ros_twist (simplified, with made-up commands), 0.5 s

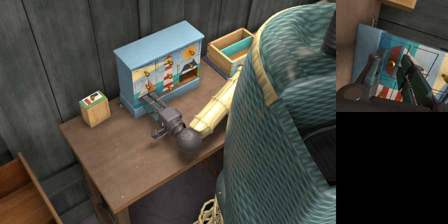R 515 270 888, 92 38 -5, 5 1 100, 33. Camera -401 429 1899, 64 -16 -75, -23 -97 0

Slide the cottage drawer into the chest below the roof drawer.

twist: {linear: {x: -0.090, y: 0.119, z: 0.079}, angular: {x: -0.37, y: 0.88, z: 0.23}}
gripper: {position: 0.033}
